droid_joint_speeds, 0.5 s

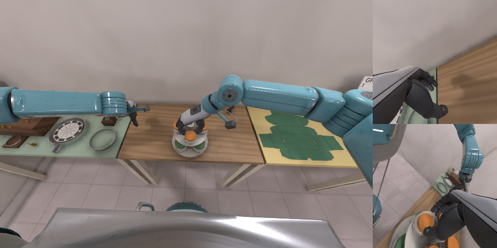R joints 84 31 -88 106 89 -53 -19, 409 -4 956, 0 0 -100, -1 100 0, 40, tips 14 19 125, 21 74 125, 4 74 126. L joints 95 51 -111 116 40 -76 103, 499 260 912, 0 0 -100, -91 -42 0, 50, tips 15 -15 124, 21 -79 125, 4 -79 125. Torso joints 325. Base. Head 2 53. Camera 136 3 1372, 60 2 -80, 4 -100 0

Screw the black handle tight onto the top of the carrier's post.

[-0.09, 0.29, 0.12, -0.20, 0.05, 0.12, -0.11, 0.66, 0.002, 0.009, -0.002, 0.000, -0.007, -0.001, 0.000, -0.008, -0.003, 0.00, 0.00, 0.00, 0.00, 0.00, 0.00, 0.00, 0.48, 0.000, 0.000, 0.000, 0.000, 0.000, 0.000, 0.000, 0.000, 0.000, 0.000, 0.000, 0.000, 0.000, 0.00, 0.00]
